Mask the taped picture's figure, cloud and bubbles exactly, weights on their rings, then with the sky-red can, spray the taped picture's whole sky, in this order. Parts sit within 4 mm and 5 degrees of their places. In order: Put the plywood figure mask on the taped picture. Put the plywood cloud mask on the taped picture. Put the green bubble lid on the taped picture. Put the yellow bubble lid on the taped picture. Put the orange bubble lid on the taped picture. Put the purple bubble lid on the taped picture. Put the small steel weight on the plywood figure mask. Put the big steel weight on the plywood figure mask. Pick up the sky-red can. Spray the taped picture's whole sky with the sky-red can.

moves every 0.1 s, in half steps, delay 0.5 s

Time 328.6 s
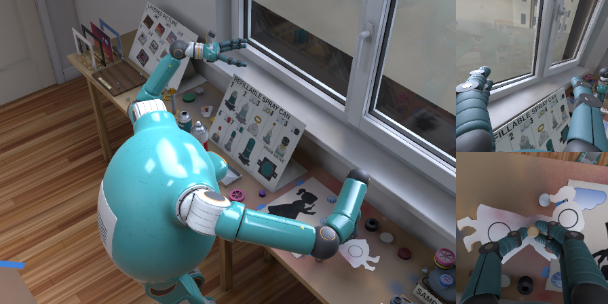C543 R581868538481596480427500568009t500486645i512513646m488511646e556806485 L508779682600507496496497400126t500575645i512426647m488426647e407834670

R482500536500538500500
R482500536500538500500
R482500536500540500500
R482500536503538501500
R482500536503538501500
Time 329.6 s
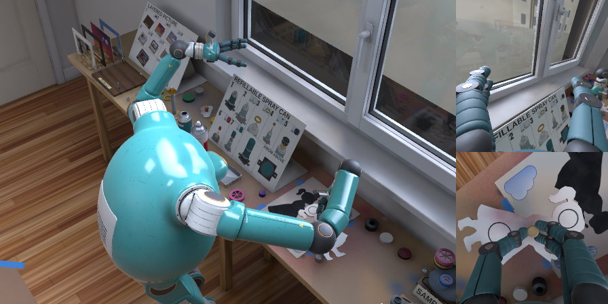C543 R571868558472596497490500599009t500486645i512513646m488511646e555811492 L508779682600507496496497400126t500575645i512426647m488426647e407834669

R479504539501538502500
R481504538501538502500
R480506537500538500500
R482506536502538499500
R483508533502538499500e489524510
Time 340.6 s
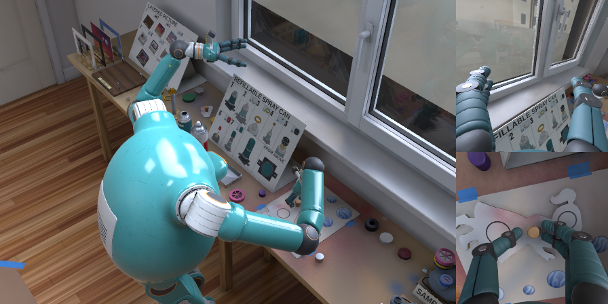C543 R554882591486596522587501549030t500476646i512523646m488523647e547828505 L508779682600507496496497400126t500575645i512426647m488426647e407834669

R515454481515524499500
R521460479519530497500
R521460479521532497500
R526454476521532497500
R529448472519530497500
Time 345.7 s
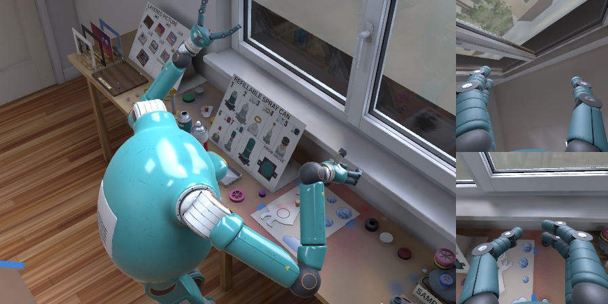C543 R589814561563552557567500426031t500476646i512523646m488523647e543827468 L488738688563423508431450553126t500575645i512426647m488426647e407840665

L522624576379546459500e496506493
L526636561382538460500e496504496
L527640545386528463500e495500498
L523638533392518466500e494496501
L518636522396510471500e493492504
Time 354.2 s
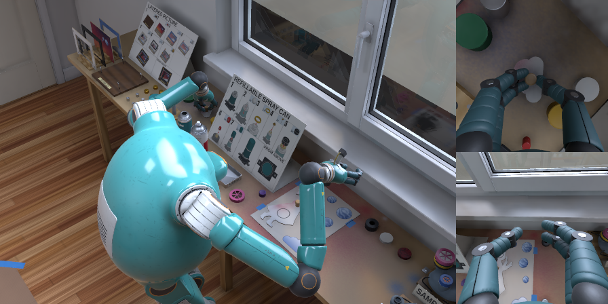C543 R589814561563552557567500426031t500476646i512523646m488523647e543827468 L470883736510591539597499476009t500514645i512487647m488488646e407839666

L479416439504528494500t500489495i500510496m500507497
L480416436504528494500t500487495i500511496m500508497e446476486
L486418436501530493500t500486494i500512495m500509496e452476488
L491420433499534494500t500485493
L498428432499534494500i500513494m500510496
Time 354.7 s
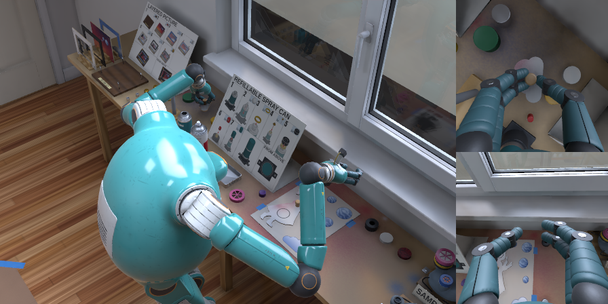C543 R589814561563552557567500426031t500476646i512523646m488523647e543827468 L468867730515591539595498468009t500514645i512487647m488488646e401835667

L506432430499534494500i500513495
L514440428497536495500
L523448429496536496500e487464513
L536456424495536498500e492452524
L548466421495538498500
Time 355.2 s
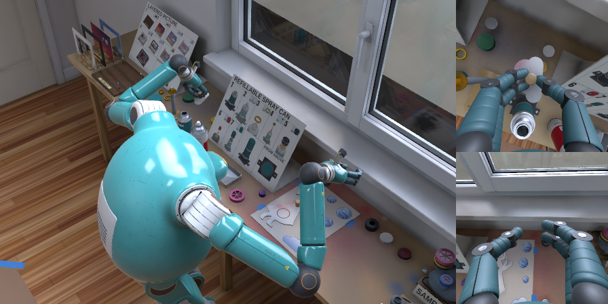C543 R589814561563552557567500426031t500476646i512523646m488523647e543827468 L464845713532588535582493443009t500513645i512487647m488488646e387829663

L560478419495538498500
L567488418494536501500
L568496417495536503500
L568500417496536504500
L568504417496534504500
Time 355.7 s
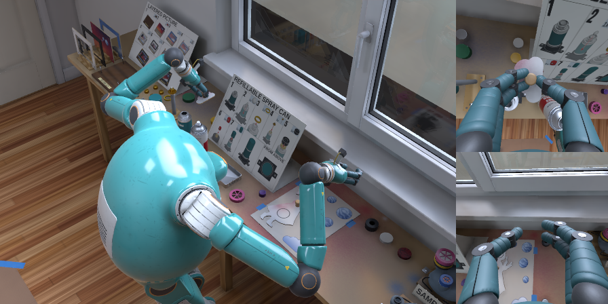C543 R589814561563552557567500426031t500476646i512523646m488523647e543827468 L471831692544587520558489420009t500513645i512487647m488489646e384822665

L569506414496536504500
L566506412496536504500
L563508411497534504500e580464532
L560508410497534504500e593476525
L560508410498534505500e612494518
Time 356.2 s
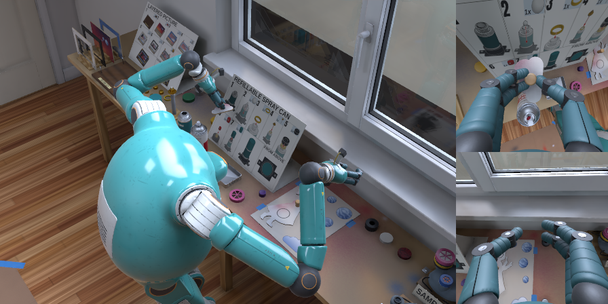C543 R589814561563552557567500426031t500476646i512523646m488523647e543827468 L489828670546589501529486405009t500513645i512487647m488489646e396815675

L560510410500534504500e626514507
L561510407500534504500e635528493
L558510405503532505500t500488495i500511495m500508497e637530479
L555510404503532505500t500490496i500510496m500506498e633528467
L553514404504532504500
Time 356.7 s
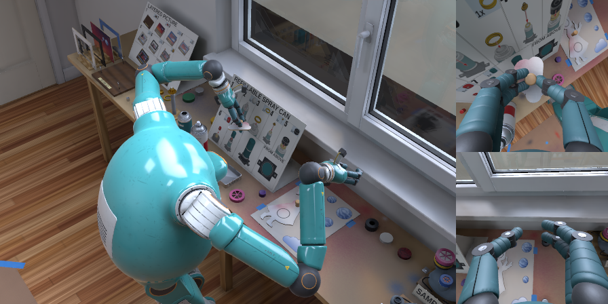C543 R589814561563552557567500426031t500476646i512523646m488523647e543827468 L505831646539591486499485401009t500513645i512487647m488489646e417804685

L550518404504530504500
L546518404506528504500
L541526402505528502500
L536534402504528500500
L533538404504526498500t500489496
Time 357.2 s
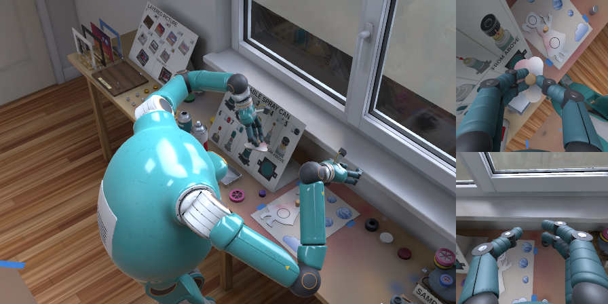C543 R589814561563552557567500426031t500476646i512523646m488523647e543826468 L520834620528593477470486406009t500514645i512487647m488488646e452809682

L526544404504522494500t500488495i500511495m500508497
L522550404501520493500t500486494i500513495m500509497
L516554407500522491500t500485493m500509496
L513558409499522489500
L509562411496518488500
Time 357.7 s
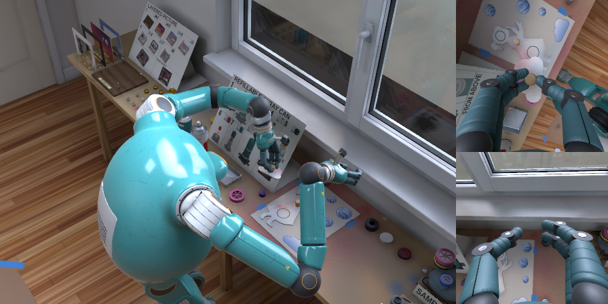C543 R589814561563552557567500426031t500476646i512523646m488523647e543827468 L532841594519595476446490416009t500514645i512487647m488488646e480814666

L508564413496516488500
L506562417497514490500
L505556424496510493500
L503548438496508493500
L502536454497506495500
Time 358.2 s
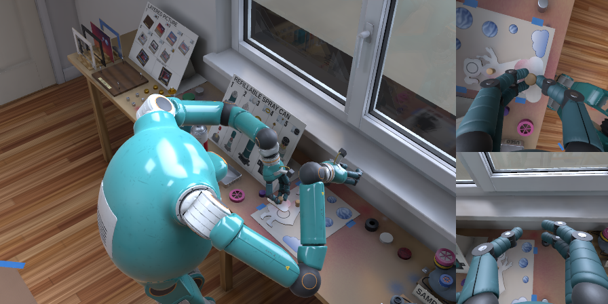C543 R589814561563552557567500426031t500476646i512523646m488523647e543827468 L537856569521594474430496429009t500513645i512487647m488488646e492822649

L501522470498504496500
L501512484
hold
hold
L500500500
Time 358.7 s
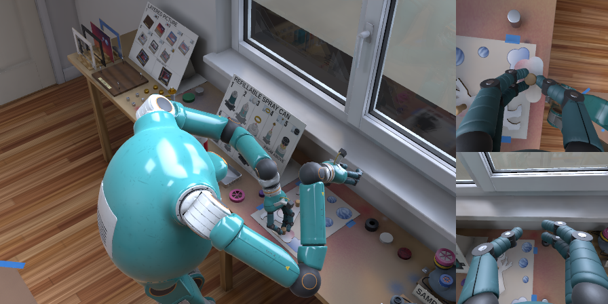C543 R589814561563552557567500426031t500476646i512523646m488523647e543827468 L538871549525592469423500436009t500513645i512487647m488488646e495831635

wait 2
L511506504498502501500
L521510507
L532516511496502502500
L538520513497502504500e504492503
L538522513497502504500
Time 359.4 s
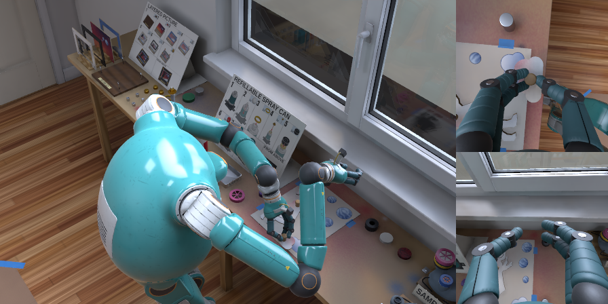C543 R589814561563552557567500426031t500476646i512523646m488523647e543827468 L538873546525591469422500437009t500513645i512487647m488488646e495833631

L531518509496502502500
L518518505498502501500
L508516503
L503514501
L502512499
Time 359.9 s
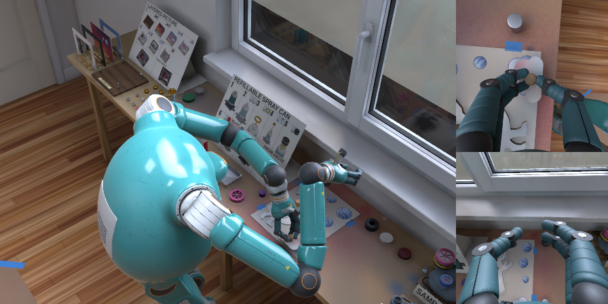C543 R589814561563552557567500426031t500476646i512523646m488523647e543827468 L545877548523591466421497439009t500513645i512487647m488488646e495833632

hold
L500502500t500489496i500510496m500507498
Lt500496499i500504499m500502500
Lt500501500i500499500m500499500
Lt500502500i500498500m500498500
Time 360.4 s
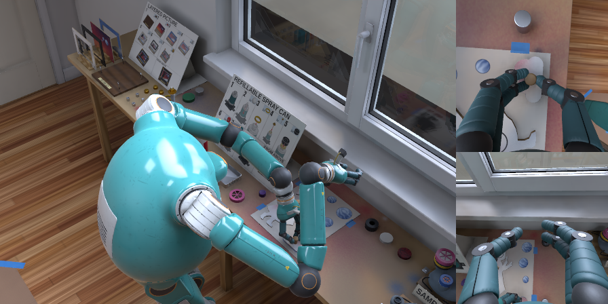C543 R589814561563552557567500426031t500476646i512523646m488523647e543827468 L549882549522591465421496439009t500513645i512487647m488488646e495833631

Lt500503500i500497500m500497500
Lt500504500i500496500m500496500
Lt500508500i500492500m500491500
hold
Li500496500
hold
Lm500498500
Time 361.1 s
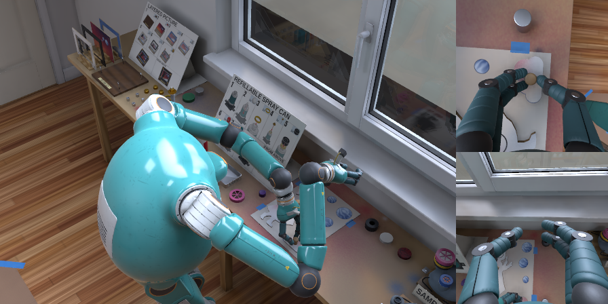C543 R589814561563552557567500426031t500476646i512523646m488523647e543827468 L549882549522591465421496439014t500516646i512484647m488486647e494833631

hold
hold
hold
L499486503
L497470504
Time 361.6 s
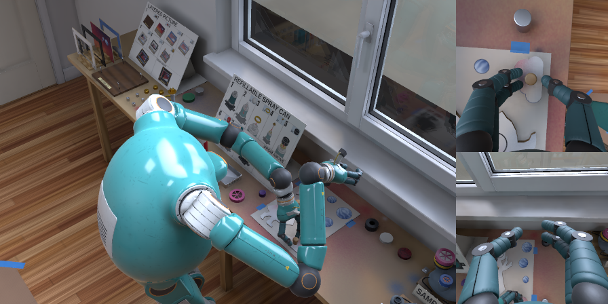C543 R589814561563552557567500426031t500476646i512523646m488523647e543827468 L549882549522591465421496439029t500524646i512477647m488478647e494833631

L495450509
L493436517499498503500t500504500i500496500m500496500
L488428535498488505500t500512500i500488500m500488500e505468533
L485426555498480510500t500519500i500480500m500481500
L480422568498476510500
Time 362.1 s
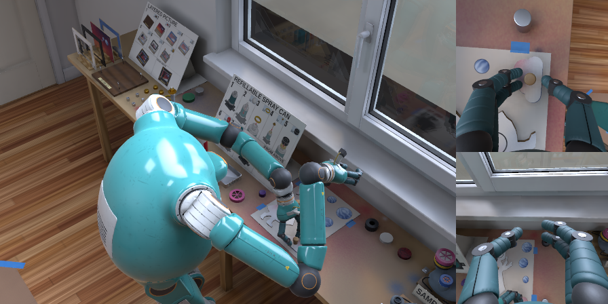C543 R589814561563552557567500426031t500476646i512523646m488523647e543827468 L549881549522591465421496439030t500524646i512477647m488477647e495833631

L477422576499474512500
L476424579498472510500
L476426581496472511500
L471430586495472509500
L467436588495470507500
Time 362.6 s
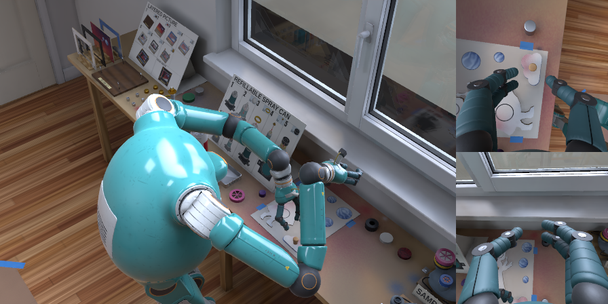C543 R589814561563552557567500426031t500476646i512523646m488523647e543827468 L546864556522591466426493433052t500535646i512466647m488466647e496826639

L465442591494470505500
L465448591496472504500
L461456593495472503500
L458462595494474501500e419476567
L455468598495474498500e406478567
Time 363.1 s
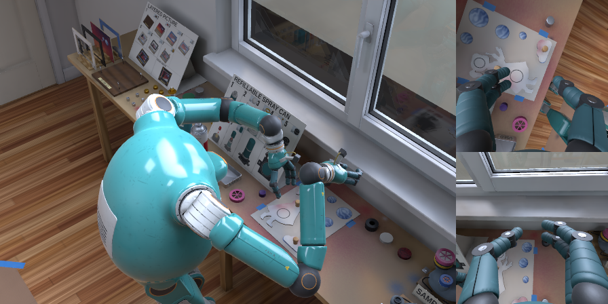C543 R589814561563552557567500426031t500476646i512523646m488523647e543827468 L540844578522592468446485417070t500544646i512457647m488457647e490819654

L454472601496472496500
L451480600496472496500
L450484598497474495500
L450490598500472496500
L449492599500472496500e375482517
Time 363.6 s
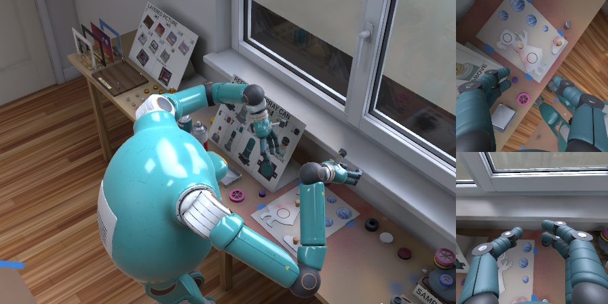C543 R589814561563552557567500426031t500476646i512523646m488523647e543827468 L530830603528591469470478407070t500544646i512457647m488457647e473814671

L449492599500472496500e378488507
L448494597502472495500e386494496
L449496599504470496500e400506487
L449494599505468497500e417516481
L449496599506468499500e431522478
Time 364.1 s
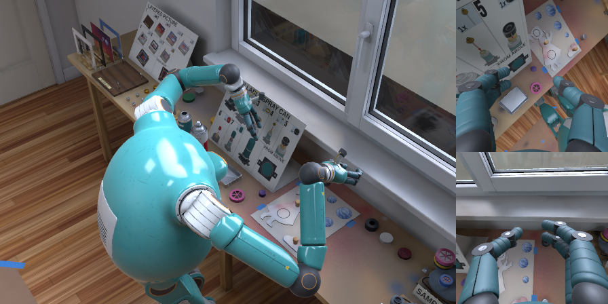C543 R589814561563552557567500426031t500476646i512523646m488523647e543827468 L517824630540588475493476403070t500544646i512457647m488457647e441808684

L450500601506468499500
L451500600506468499500
L450500598507466501500
L450502598508466503500
L450504601508466503500
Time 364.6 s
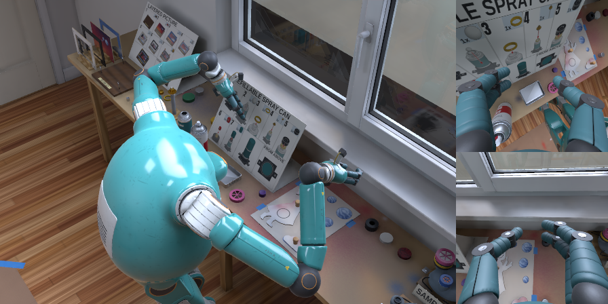C543 R589814561563552557567500426031t500476646i512523646m488523647e543827468 L503822657549587489518477404070t500544646i512457647m488457647e413809683

L451504600508466503500
L453504599507466505500
L453508599507466505500
L455512598507466505500
L455518598507466505500
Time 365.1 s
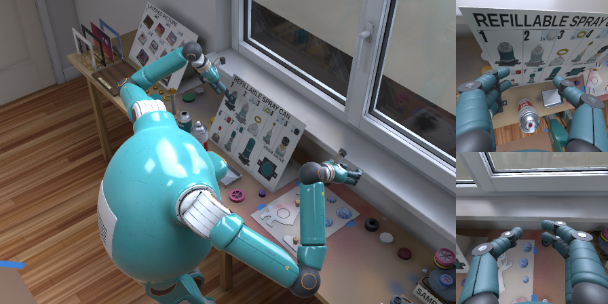C543 R589814561563552557567500426031t500476646i512523646m488523647e543827468 L489822684549587508546482413070t500544646i512457647m488457647e399814677

L454522596508466507500
L456534591508464507500
L459544583508462507500
L462554572507464505500
L467560563507466505500
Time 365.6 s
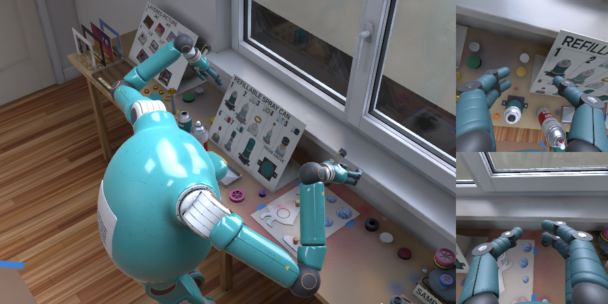C543 R589814561563552557567500426031t500476646i512523646m488523647e543827468 L476824711540587527571489430070t500544646i512457647m488457647e393814674

L472564552508466507500
L476566541508466507500e509512500
L478574536507466505500e510518497
L473586536507468505500e513528494
L474592533507470505500e519534493
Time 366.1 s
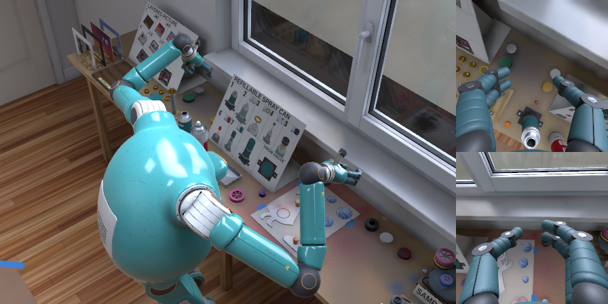C543 R589814561563552557567500426031t500476646i512523646m488523647e543827468 L464834735523587543590498457070t500544646i512457647m488457647e393815674

L477592529504474504500e521536492
L482574522504482503500e519530493
L487556513504488503500e513522494
L493532508503492501500
L496522504501494502500
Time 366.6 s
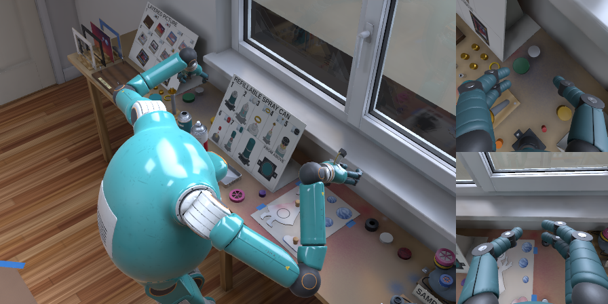C543 R589814561563552557567500426031t500476646i512523646m488523647e543827468 L456854747502585552599506487070t500544646i512457647m488457647e395820673

L497508504
hold
L500500500
hold
hold
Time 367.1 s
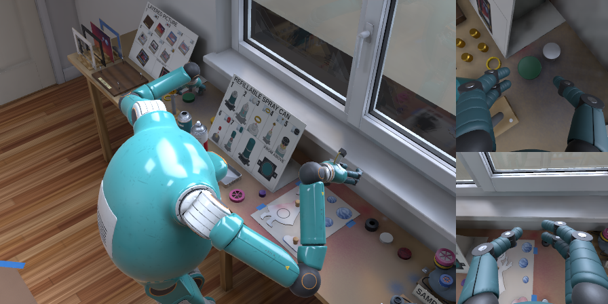C543 R589814561563552557567500426031t500476646i512523646m488523647e543827468 L451872752491583555600509503070t500544646i512457647m488457647e400827671

hold
L497506508
L495512518
L494522528
L494526532
L495528527
L495526518
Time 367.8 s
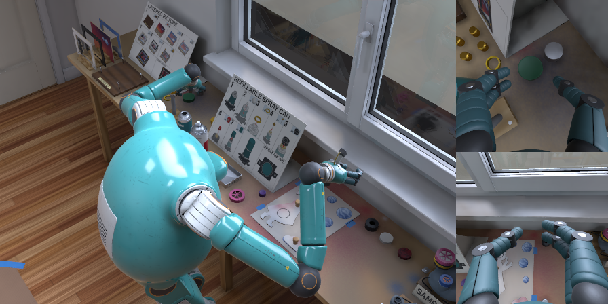C543 R589814561563552557567500426031t500476646i512523646m488523647e543827468 L451873753490583555599509504070t500544646i512457647m488457647e400828671

L496524511
L499522507
L500518504t500495500i500503500m500504500
L500512504t500499500i500502500m500502500
L501506502t500494500i500505500m500505500
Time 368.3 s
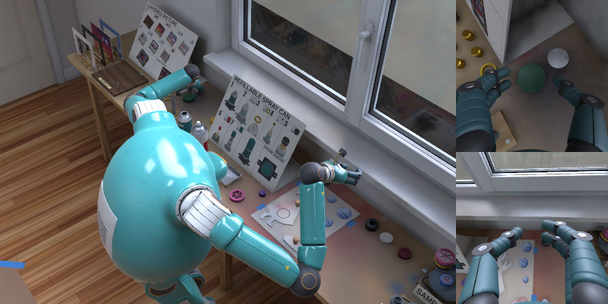C543 R589814561563552557567500426031t500476646i512523646m488523647e543827468 L449879759490583555599509504070t500544646i512457647m488457647e404829672

Lt500501500i500501500m500499500
Lm500499500
hold
Lt500495500i500504500m500505500
Lt500490500i500507500m500510500
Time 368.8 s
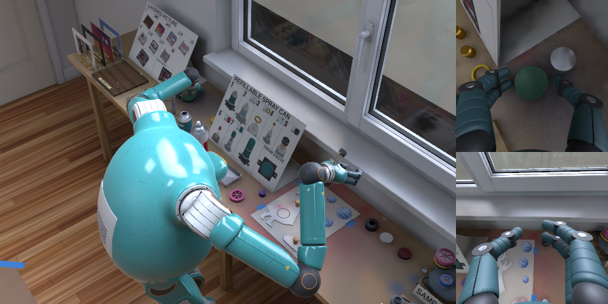C543 R589814561563552557567500426031t500476646i512523646m488523647e543827468 L449884761490583555599509504066t500541646i512458647m488459647e407830672

Lt500498500i500502500m500502500
Lt500495499i500506499m500505499
Lt500492498i500507499m500506499
Lt500490498i500508499m500508499
Li500506499m500509499
Lt500492499i500504499m500511499
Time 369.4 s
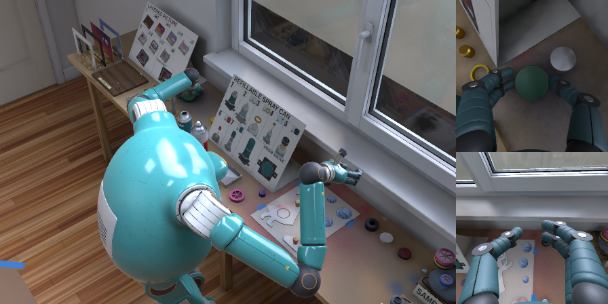C543 R589814561563552557567500426031t500476646i512523646m488523647e543827468 L449884761490583555599509504055t500536646i512464647m488465647e407831672

Li500503500
Lt500492499
Li500502500
L500498500
L499486498
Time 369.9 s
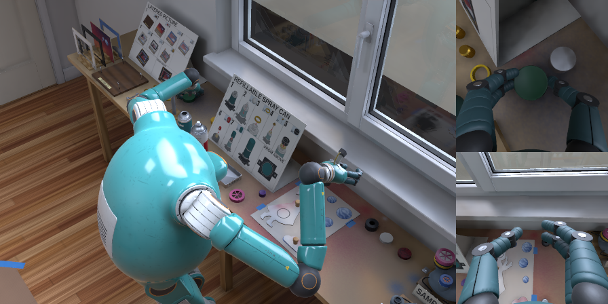C543 R589814561563552557567500426031t500476646i512523646m488523647e543827468 L449884761490583555599509504048t500533645i512472646m488464647e407831672

L500470496
L505452493502500499500
L513438489502502499500e484474508
L524426481502508499500e483468511
L535414476502512499500e486468512
L542408472502514499500e493470512
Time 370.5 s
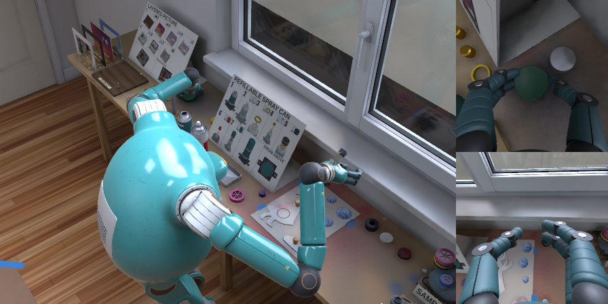C543 R589814561563552557567500426031t500476646i512523646m488523647e543827468 L449883761490583555599509504048t500533645i512473646m488464647e406830672

L546406471502514499500e499468516
L547402468501514497500e504466516
L547408464501514497500e508468516
L548408461503518496500e507468514
L546414457501520497500e506470513
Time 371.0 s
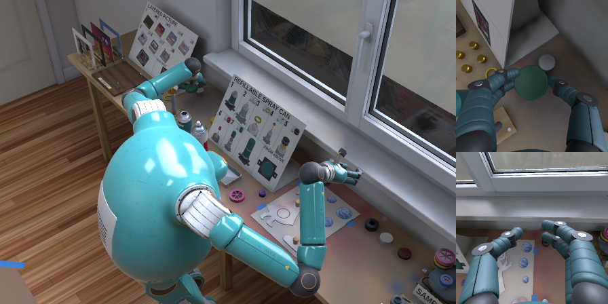C543 R589814561563552557567500426031t500476646i512523646m488523647e543827468 L454865757493582557600508499048t500533645i512473646m488464647e402824674

L548416452501522497500e509470513
L549420445500522496500e511472513
L549426438499524494500
L549430433499528494500
L550440426499530494500
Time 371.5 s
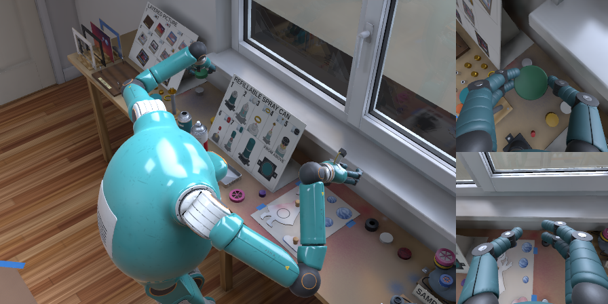C543 R589814561563552557567500426031t500476646i512523646m488523647e543827468 L467840748503581559599506485048t500533645i512473646m488464647e403815678

L550450420499530494500
L549460413496532493500e514490506
L547468410495534494500e505478506
L545478406495534494500e498470505
L546484404495534494500e503480505
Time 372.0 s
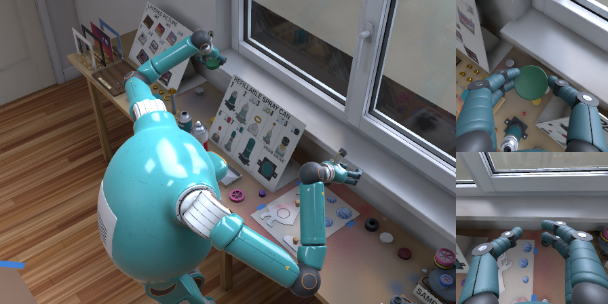C543 R589814561563552557567500426031t500476646i512523646m488523647e543827468 L480819733520580556593502464048t500533645i512473646m488464647e406809681

L545492402495534494500
L546498404494534496500
L546502404494532496500
L546502404495532498500
L545504402495532498500
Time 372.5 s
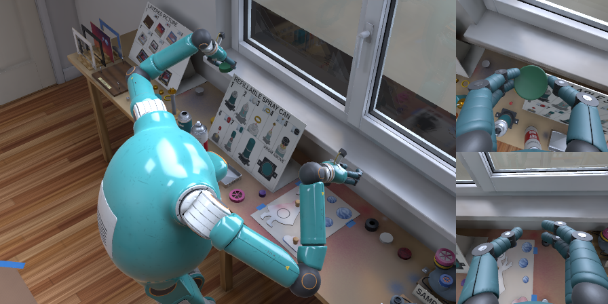C543 R589814561563552557567500426031t500476646i512523646m488523647e543827468 L494809709540580545578496438048t500533645i512473646m488464647e408804683

L548508403495530498500
L548510403496530500500
L548512403496530502500
L549514404498530501500
L549516404498528501500
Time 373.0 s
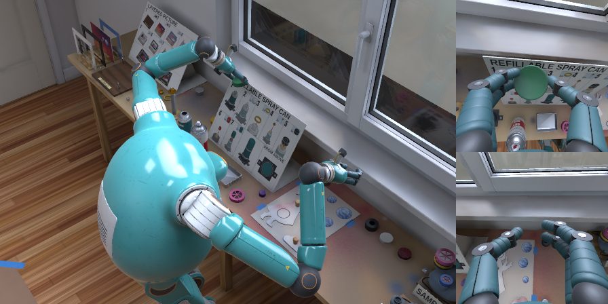C543 R589814561563552557567500426031t500476646i512523646m488523647e543827468 L506808682554580528556491418048t500533645i512473646m488464647e415801685

L549518404496528502500
L549522404497528504500
L551524405499526503500
L550526406499526503500
L550528406500526504500
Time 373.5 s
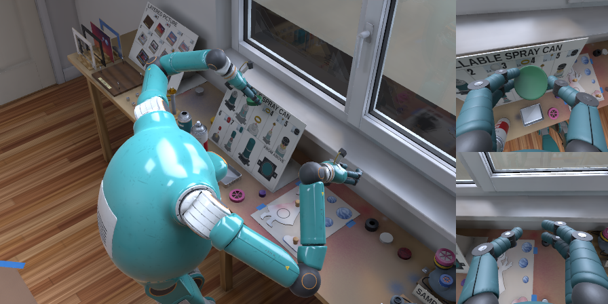C543 R589814561563552557567500426031t500476646i512523646m488523647e543827468 L519811655559580510532489406048t500533645i512473646m488464647e430797687

L549532409502524504500
L551536410502524504500
L552540412502522504500
L557544416504520503500
L559548422503520501500
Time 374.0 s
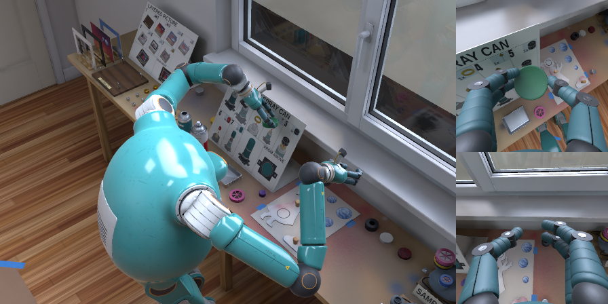C543 R589814561563552557567500426031t500476646i512523646m488523647e543827468 L533817629557582495508488401048t500533645i512473646m488464647e456803682

L564554430504518500500
L567560438506516499500e548536438
L569564446506512499500i500503499m500512498
L571568454508508498500
L575570463509506496500
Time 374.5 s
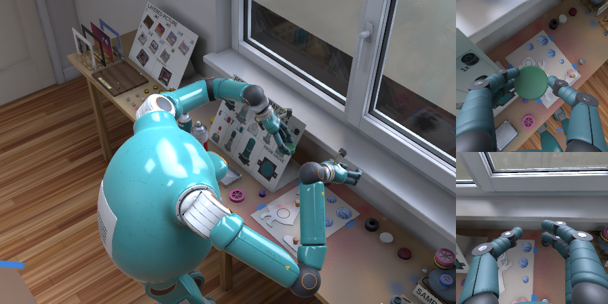C543 R589814561563552557567500426031t500476646i512523646m488523647e543827468 L547827605551585486488491401048t500533645i512473646m488464647e479810669

L578574473508506494500
L578576482508502494500
L578576486507500492500
L577572489507498492500
L572570493505498493500e521508447
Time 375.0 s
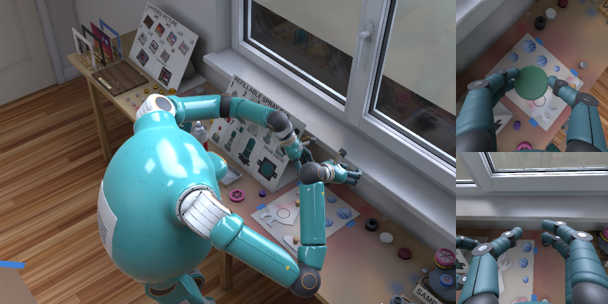C543 R589814561563552557567500426031t500476646i512523646m488523647e543827468 L565844589549586484475497403047t500533645i512473646m488465647e492818653

L558556496504498494500
L542542499503498496500
L527528500501498497500
L516514501
L507506501501500497500
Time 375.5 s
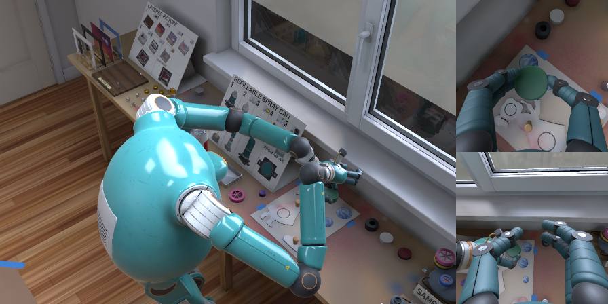C543 R589814561563552557567500426031t500476646i512523646m488523647e543827468 L585864583553584490472506404047t500533645i512473646m488465647e498823638

hold
hold
hold
hold
L505510502
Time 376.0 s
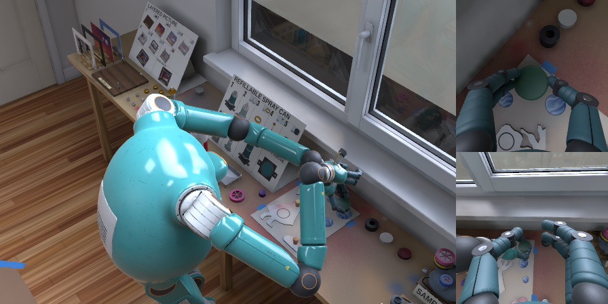C543 R589814561563552557567500426031t500476646i512523646m488523647e543827468 L595874582555583492474509404047t500533645i512473646m488465647e502823629

L511522504
L512528501
L511528499
L506524499
L503520501
L501514502
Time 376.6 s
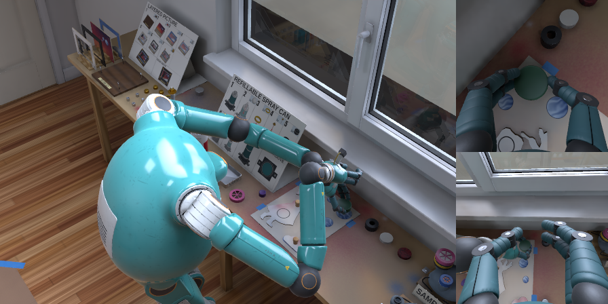C543 R589814561563552557567500426031t500476646i512523646m488523647e543827468 L597876583556583493474509404047t500533645i512473646m488465647e502824628

L500512500
hold
Lt500494499i500502499m500509498
Lt500498500i500501500m500503500
Lt500501500i500499500m500499500
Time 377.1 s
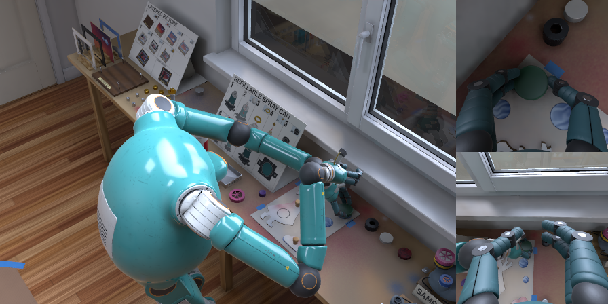C543 R589814561563552557567500426031t500476646i512523646m488523647e543827468 L598882583556583493474509404047t500533645i512473646m488465647e502825625

Lt500502500i500497500m500498500
Lt500503500i500496500m500497500
Lt500504500i500495500m500496500
Lt500507500i500488501m500493500
Lt500506500m500496500
